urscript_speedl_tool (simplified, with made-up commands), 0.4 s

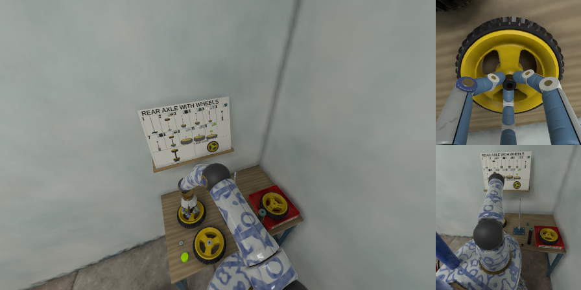R -160 894 474, 1 100 -1, -92 1 38, 15, tips 0 -14 146, 14 8 146, -14 8 146. Base. Camera 1572, 0 63 78, 100 0 0

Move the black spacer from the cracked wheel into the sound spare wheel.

speedl(in_tool([0.000, 0.000, -0.004, 0.00, 0.00, 0.00]), a=5)
rq_move(231)
set_thumb([0.000, -0.022, 0.010])
set_index([0.030, 0.015, 0.015])
set_middle([-0.027, 0.012, 0.012])
set_base([0.000, 0.000, 0.000])
